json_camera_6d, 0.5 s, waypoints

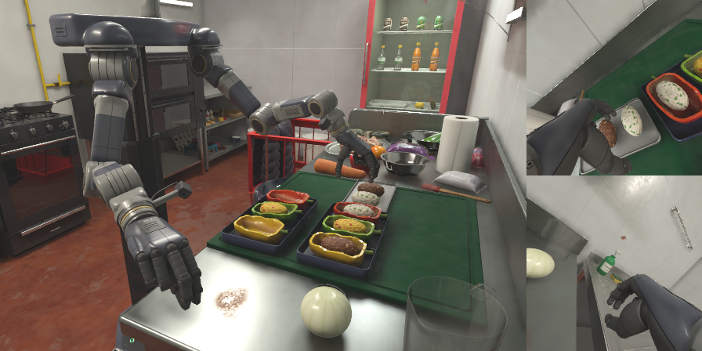R -118 185 533, 32 94 -7, 53 -24 -81, 14, tips 15 32 124, 24 62 125, 6 61 125, -10 40 66, -21 39 60. L 275 1 1054, 0 94 35, -94 -12 33, 80, tips 15 0 124, 24 -94 125, 6 -94 125, -10 -40 66, -21 -39 59. Base. Camera 1350, -1 -94 -35
{"right": {"position": [-0.118, 0.185, 0.533], "rotation": [0.782, -0.224, 0.582, 0.534, -0.242, -0.810], "gripper": 0.014, "thumb": [0.015, 0.032, 0.124], "index": [0.024, 0.062, 0.125], "middle": [0.006, 0.061, 0.125], "ring": [-0.010, 0.040, 0.066], "little": [-0.021, 0.039, 0.060]}, "left": {"position": [0.275, 0.001, 1.054], "rotation": [-0.352, 0.331, -0.876, -0.936, -0.124, 0.329], "gripper": 0.080, "thumb": [0.015, 0.000, 0.124], "index": [0.024, -0.094, 0.125], "middle": [0.006, -0.094, 0.125], "ring": [-0.010, -0.040, 0.066], "little": [-0.021, -0.039, 0.059]}, "base": [0.000, 0.000, 0.000]}

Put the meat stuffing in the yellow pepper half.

{"right": {"position": [-0.117, 0.185, 0.533], "rotation": [0.782, -0.224, 0.582, 0.534, -0.242, -0.810], "gripper": 0.014, "thumb": [0.015, 0.032, 0.124], "index": [0.024, 0.062, 0.125], "middle": [0.006, 0.061, 0.125], "ring": [-0.010, 0.040, 0.066], "little": [-0.021, 0.039, 0.060]}, "left": {"position": [0.338, -0.010, 1.086], "rotation": [-0.338, 0.333, -0.880, -0.941, -0.107, 0.321], "gripper": 0.080, "thumb": [0.015, 0.000, 0.124], "index": [0.024, -0.094, 0.125], "middle": [0.006, -0.094, 0.125], "ring": [-0.010, -0.040, 0.066], "little": [-0.021, -0.039, 0.059]}, "base": [0.000, 0.000, 0.000]}
